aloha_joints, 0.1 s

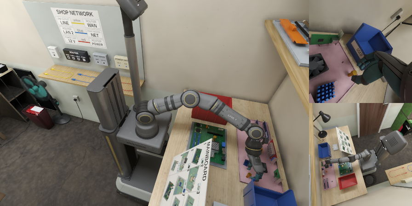R joints -19 58 -39 60 -2 55 71, 636 -107 59, 0 0 -100, 34 -94 0, 30, tips 13 19 105, 20 61 105, 6 61 105. Torso joints 533. Base. Camera 313 -545 839, -25 68 -69, 95 32 -3
[-0.326, 1.009, -0.688, 1.039, -0.040, 0.958, 1.232, 0.37, 0.013, 0.019, 0.105, 0.020, 0.061, 0.105, 0.006, 0.061, 0.105, 0.533, 0.000, 0.000, 0.000]

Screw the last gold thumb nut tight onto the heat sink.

[-0.327, 1.023, -0.686, 1.050, -0.039, 0.938, 1.242, 0.37, 0.013, 0.018, 0.105, 0.020, 0.060, 0.105, 0.005, 0.060, 0.105, 0.533, 0.000, 0.000, 0.000]
